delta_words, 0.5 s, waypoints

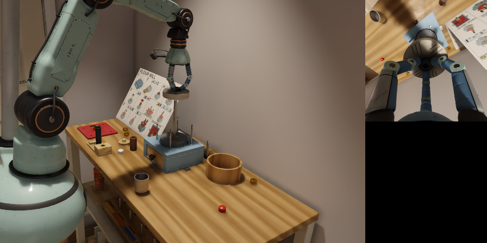R -8 328 1216, 0 100 -1, 48 1 88, 25, tips 0 -21 146, 17 10 146, -18 10 146. Base. Camera 641, 2 36 93, 100 -5 0

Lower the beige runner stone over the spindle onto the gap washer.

R down 8 close 15t500523488i471483480m529484481 B500500500
